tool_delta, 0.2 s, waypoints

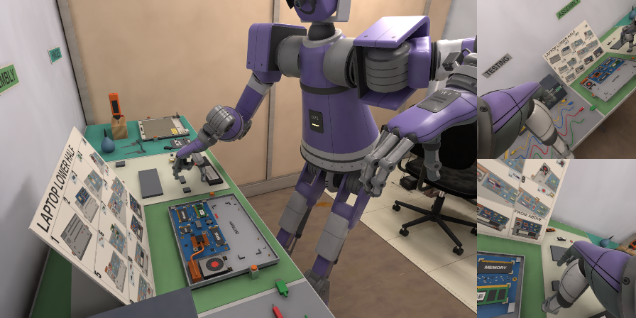R -163 452 822, -1 100 -5, -99 0 17, 50, tips 15 2 124, 15 91 125, 7 43 74, -10 40 66. L 246 212 381, 0 100 0, 98 0 19, 96, tips 15 12 123, 21 -106 124, 4 -106 125, -13 -107 122. Base. Camera 528, 0 43 90, 100 1 0

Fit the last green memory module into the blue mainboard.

R470519498498498520501t500499500i500500500m500500500r500500500 L500500500 B500500500
